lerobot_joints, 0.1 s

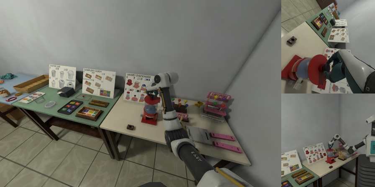R joints 46 13 95 31 -101 -47, 606 -266 254, 26 -21 -94, 62 78 0, 12, tips 13 28 124, 16 67 125, 7 43 72, -9 40 63, -21 39 57. Torso joints 364. Base. Camera 90 -27 681, 78 -22 -59, -27 -96 1
{"j1.pos": 45.9, "j2.pos": 12.7, "j3.pos": 95.2, "j4.pos": 30.9, "j5.pos": -100.7, "j6.pos": -47.4, "grip.pos": 13, "thumb_x.pos": 13.0, "thumb_y.pos": 28.1, "thumb_z.pos": 123.8, "index_x.pos": 16.1, "index_y.pos": 67.0, "index_z.pos": 125.4, "middle_x.pos": 6.5, "middle_y.pos": 43.5, "middle_z.pos": 71.6, "ring_x.pos": -9.5, "ring_y.pos": 40.2, "ring_z.pos": 63.4, "little_x.pos": -21.4, "little_y.pos": 39.2, "little_z.pos": 57.4, "t1.pos": 363.8, "forward.pos": 0.0, "left.pos": 0.0, "turn_left.pos": 0.0}

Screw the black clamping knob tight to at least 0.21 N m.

{"j1.pos": 44.8, "j2.pos": 5.8, "j3.pos": 96.3, "j4.pos": 10.7, "j5.pos": -98.3, "j6.pos": -35.6, "grip.pos": 0, "thumb_x.pos": 20.2, "thumb_y.pos": 68.9, "thumb_z.pos": 103.9, "index_x.pos": 23.0, "index_y.pos": 25.3, "index_z.pos": 102.7, "middle_x.pos": 6.5, "middle_y.pos": 43.5, "middle_z.pos": 68.7, "ring_x.pos": -9.5, "ring_y.pos": 40.2, "ring_z.pos": 60.8, "little_x.pos": -20.2, "little_y.pos": 39.7, "little_z.pos": 55.3, "t1.pos": 363.7, "forward.pos": 0.0, "left.pos": 0.0, "turn_left.pos": 0.0}
